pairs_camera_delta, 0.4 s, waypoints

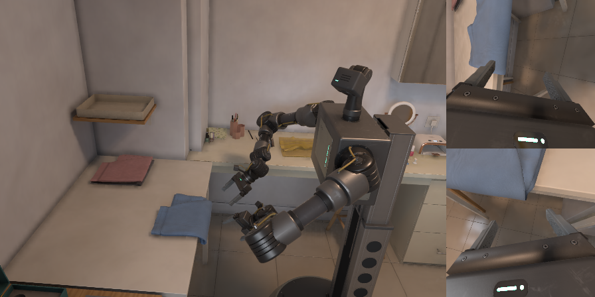R 23 233 1757, -72 67 18, -30 -53 79, 101. L 49 349 1527, -64 40 66, 67 70 23, 101. Base. Camera 1062, 3 -89 -46

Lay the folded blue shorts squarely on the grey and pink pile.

R: position x=-9 y=+6 z=-4 rotation rx=-21.2 ry=+15.9 rz=+12.2 | L: position x=-13 y=+6 z=-1 rotation rx=+0.9 ry=-3.2 rz=+6.4 | base forward=+0 left=+0 turn_left=+0.0
